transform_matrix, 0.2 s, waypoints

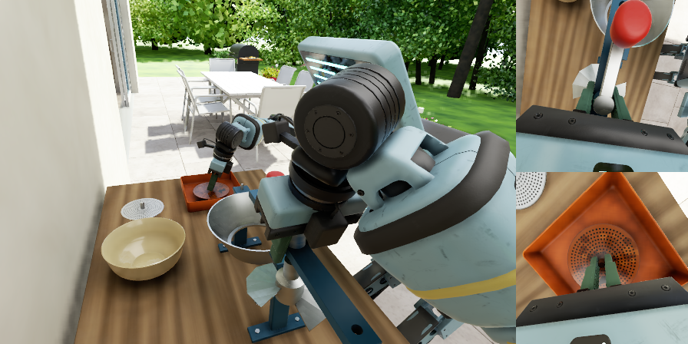R 482 -436 36, 29 -12 -95, -43 -90 -2, 12. L 507 225 290, 0 -34 -94, -100 0 0, 28. Base. Camera 660 491 544, -32 -84 -43, -94 34 4
right matrix: 0.853 -0.432 0.294 0.482 -0.414 -0.902 -0.124 -0.436 0.318 -0.016 -0.948 0.036; gripper: 0.012
left matrix: -0.003 -1.000 -0.002 0.507 -0.942 0.003 -0.336 0.225 0.336 0.001 -0.942 0.290; gripper: 0.028
base: 0.000 0.000 0.000

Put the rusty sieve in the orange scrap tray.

right matrix: 0.853 -0.431 0.295 0.482 -0.414 -0.902 -0.123 -0.437 0.319 -0.017 -0.948 0.023; gripper: 0.000
left matrix: -0.003 -1.000 -0.002 0.506 -0.942 0.003 -0.337 0.225 0.337 0.001 -0.942 0.292; gripper: 0.000
